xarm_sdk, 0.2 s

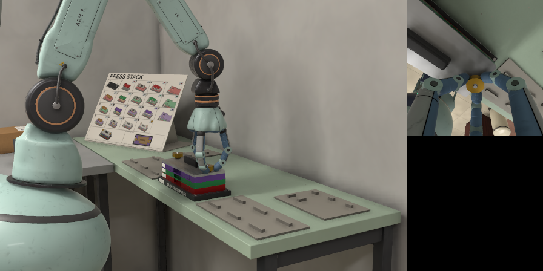R 273 -175 77, 0 0 -100, -23 -97 0, 23, tips 0 -19 146, 18 8 145, -15 12 145. Base. Camera -693 -953 374, 76 62 -17, 63 -78 -2
arm.set_servo_cartesian([273.0, -174.5, 76.9, 180.0, 0.0, -13.4])
arm.set_gripper_position(136)
arm.move_thumb(0.0, -19.2, 145.8)
arm.move_index(18.3, 8.0, 145.4)
arm.move_middle(-14.9, 11.8, 145.3)
base.move(0.0, 0.0, 0.0)

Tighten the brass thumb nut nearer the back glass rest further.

arm.set_servo_cartesian([274.4, -174.2, 76.9, 180.0, 0.0, -14.9])
arm.set_gripper_position(49)
arm.move_thumb(0.0, -4.9, 139.3)
arm.move_index(-2.5, 3.8, 135.4)
arm.move_middle(-3.7, -7.9, 135.3)
base.move(-0.1, 0.0, 0.0)
